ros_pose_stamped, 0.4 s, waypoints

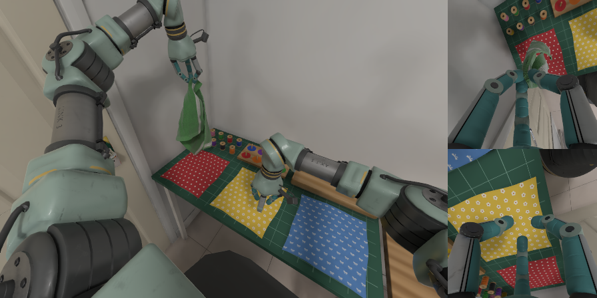R 447 154 919, -2 1 -100, -68 73 2, 30, tips 0 -23 147, 20 12 147, -20 11 147. L 538 552 1245, 31 14 -94, 21 -98 -8, 2, tips 0 16 146, 7 0 149, -3 -3 149. Base. Head 37 39. Camera 95 56 1440, 62 47 -63, 61 -80 0
right_pose: {position: {x: 0.4468, y: 0.1537, z: 0.9190}, orientation: {x: 0.368, y: -0.930, z: -0.008, w: 0.007}}
right_gripper: {position: 0.0298}
right_thumb: {thumb_x: 0.0000, thumb_y: -0.0229, thumb_z: 0.1468}
right_index: {index_x: 0.0198, index_y: 0.0116, index_z: 0.1467}
right_middle: {middle_x: -0.0198, middle_y: 0.0113, middle_z: 0.1467}
left_pose: {position: {x: 0.5384, y: 0.5524, z: 1.2450}, orientation: {x: -0.980, y: -0.097, z: -0.166, w: 0.055}}
left_gripper: {position: 0.0023}
left_thumb: {thumb_x: 0.0000, thumb_y: 0.0165, thumb_z: 0.1465}
left_index: {index_x: 0.0066, index_y: -0.0003, index_z: 0.1489}
left_middle: {middle_x: -0.0031, middle_y: -0.0030, middle_z: 0.1488}
base: {forward: 0.0000, left: 0.0000, turn_left: 0.000}
head: {pan: 0.650, tilt: 0.682}

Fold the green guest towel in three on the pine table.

right_pose: {position: {x: 0.4467, y: 0.1538, z: 0.9190}, orientation: {x: 0.368, y: -0.930, z: -0.008, w: 0.007}}
right_gripper: {position: 0.0296}
right_index: {index_x: 0.0197, index_y: 0.0117, index_z: 0.1472}
right_middle: {middle_x: -0.0196, middle_y: 0.0116, middle_z: 0.1469}
left_pose: {position: {x: 0.5385, y: 0.5523, z: 1.2451}, orientation: {x: -0.980, y: -0.097, z: -0.166, w: 0.055}}
left_gripper: {position: 0.0189}
left_thumb: {thumb_x: 0.0000, thumb_y: -0.0011, thumb_z: 0.1376}
left_index: {index_x: -0.0219, index_y: 0.0128, index_z: 0.1276}
left_middle: {middle_x: 0.0224, middle_y: 0.0128, middle_z: 0.1277}
base: {forward: 0.0000, left: 0.0001, turn_left: 0.000}
head: {pan: 0.649, tilt: 0.682}
